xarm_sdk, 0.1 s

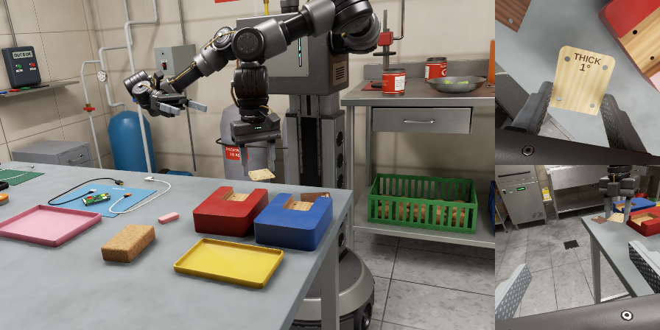R 452 -144 170, 3 98 -19, 99 -1 12, 110. L 597 198 68, 0 0 -100, 76 -64 0, 55. Camera 1369 738 389, -76 -57 -31, -57 82 -8
right.set_servo_cartesian([452.2, -143.6, 170.1, 149.1, -76.9, 119.5])
right.set_gripper_position(850)
left.set_servo_cartesian([596.7, 198.1, 67.8, -179.9, 0.1, 49.9])
left.set_gripper_position(424)

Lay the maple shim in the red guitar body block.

right.set_servo_cartesian([451.8, -143.4, 170.6, 149.0, -76.9, 119.7])
left.set_servo_cartesian([605.6, 194.5, 65.6, -179.9, 0.1, 32.6])
left.set_gripper_position(418)
